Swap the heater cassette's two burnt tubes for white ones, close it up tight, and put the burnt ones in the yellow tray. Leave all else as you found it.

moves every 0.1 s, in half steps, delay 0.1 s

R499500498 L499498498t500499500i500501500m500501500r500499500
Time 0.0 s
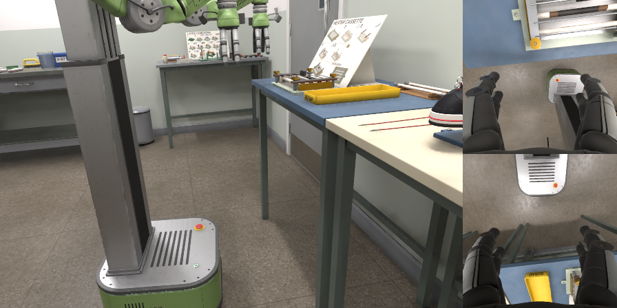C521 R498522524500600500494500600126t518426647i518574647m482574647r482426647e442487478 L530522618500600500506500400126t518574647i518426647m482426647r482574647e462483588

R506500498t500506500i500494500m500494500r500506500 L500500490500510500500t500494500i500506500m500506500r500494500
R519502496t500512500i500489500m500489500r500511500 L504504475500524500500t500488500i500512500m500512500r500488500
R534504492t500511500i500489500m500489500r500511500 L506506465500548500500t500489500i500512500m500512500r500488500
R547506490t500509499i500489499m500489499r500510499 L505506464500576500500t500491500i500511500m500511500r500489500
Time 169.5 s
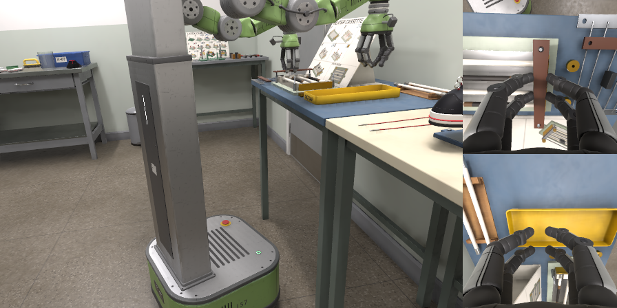C521 R615532528500600500402500481017t518484646i518516646m482517646r482483647e547493502 L562543625500600501482499598016t518516646i518484646m482484646r482516646e494497590

L492462526
L488468551
L485478576
L481488592
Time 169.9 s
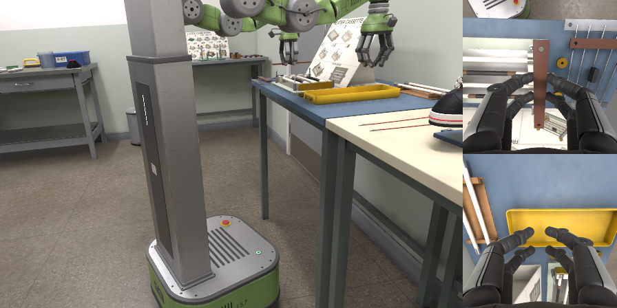C521 R615532528500600500402500481017t518484646i518516646m482517646r482483647e547493502 L560536633500600500481500598016t518516646i518484646m482484646r482516646e496493596

L478494594
L479496591
L481498584
L485498566
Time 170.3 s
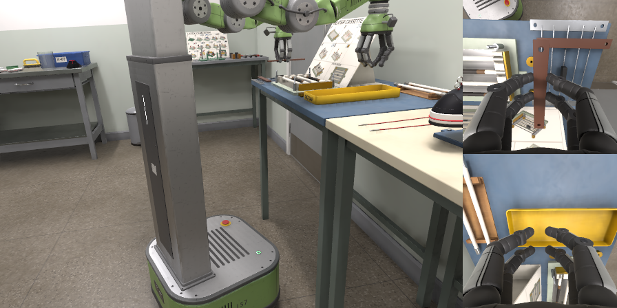C521 R615532529500600500402500481017t518484646i518516646m482517646r482483647e547493502 L556535653500600500481500598016t518516646i518484646m482484646r482516646e498490606

L489496546
L492498523
hold
L499498498
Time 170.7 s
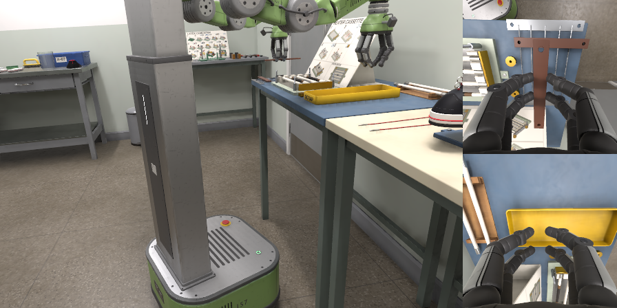C521 R615532529500600500402500481017t518484646i518516646m482517646r482483647e547493502 L554535662500600500481500598016t518516646i518484646m482484646r482516646e499488610

hold
R497500502
R484500519e492490506
R469500538e483490510
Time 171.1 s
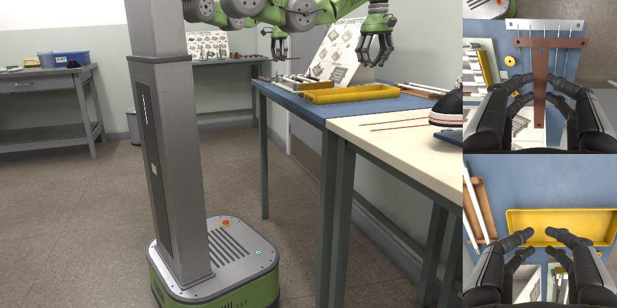C521 R615533529500600500402500481017t518484646i518516646m482517646r482483647e546492502 L555535661500600500481500598016t518516646i518484646m482484646r482516646e499488610

R453502560
R444504575
R439504581
R438504584e479498526 Le501500502
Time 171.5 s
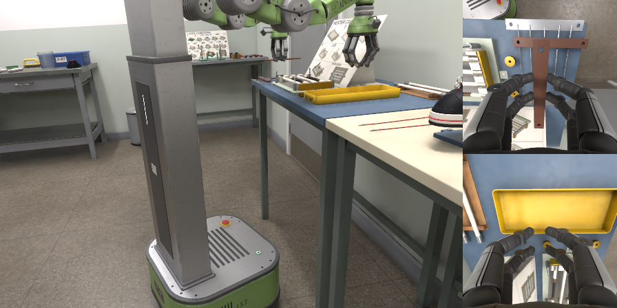C521 R605533543500600500402500481017t518484646i518516646m482517646r482483647e540493507 L554535661500600500481500598016t518516646i518484646m482484646r482516646e499488610

R438504584
R439502581
R439504581
R439504581
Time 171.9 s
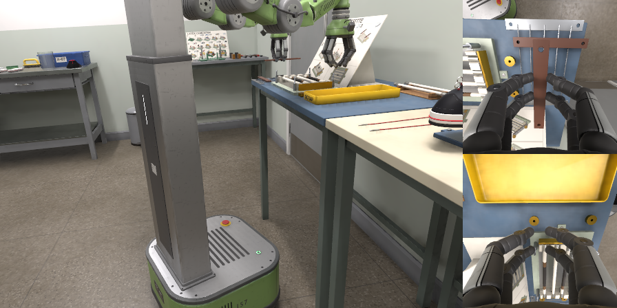C521 R592534562500600500402500481017t518484646i518516646m482517646r482483647e536494513 L555535662500600500482500598016t518516646i518484646m482484646r482516646e499488610

R439504581
R439504581
R439504581
R440506580501502502500
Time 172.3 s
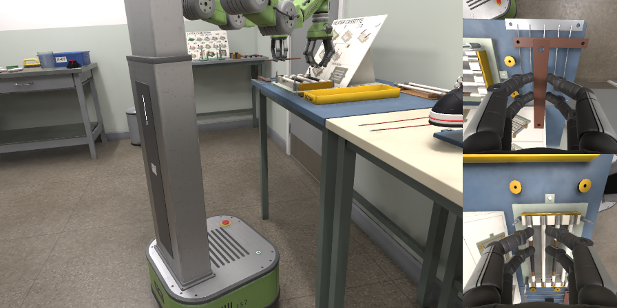C521 R579536580500600499402500481017t518484646i518516646m482517646r482483647e534494522 L554535662500600500481500598016t518516646i518484646m482484646r482516646e499488610

R444514575
R453522563
R469530538
R486532515
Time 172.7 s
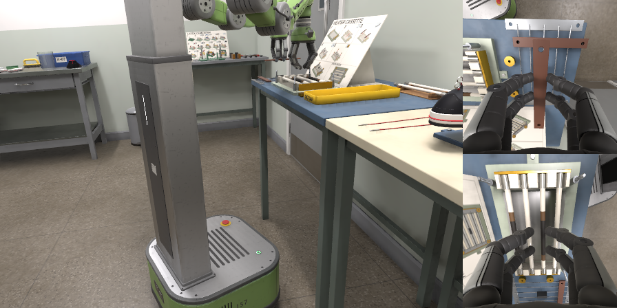C521 R568540595500600499402499481017t518484646i518516646m482517646r482483647e532495530 L554535662500600500481500598016t518516646i518484646m482484646r482516646e499488610

R496520501
hold
R500498497502500499500
hold
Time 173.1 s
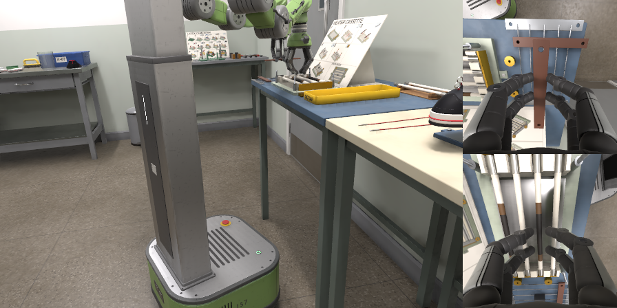C521 R567543597500600500402500481017t518484646i518516646m482517646r482483647e532497529 L555535662500600500482500598016t518516646i518484646m482484646r482516646e499488610

R500502497
R501518494
R501532494
R502534496
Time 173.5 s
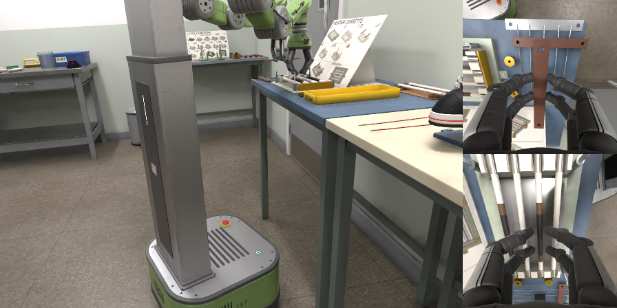C521 R567546596500600500402500481017t518484646i518516646m482517646r482483647e532498529 L554535662500600500481500598016t518516646i518484646m482484646r482516646e499488610

R500528497502500499500t500502500i500498500m500498500r500503500
R500518497t500505500i500496500m500495500r500505500
R499508498r500505500
Rt500505500i500496500m500495500r500505500
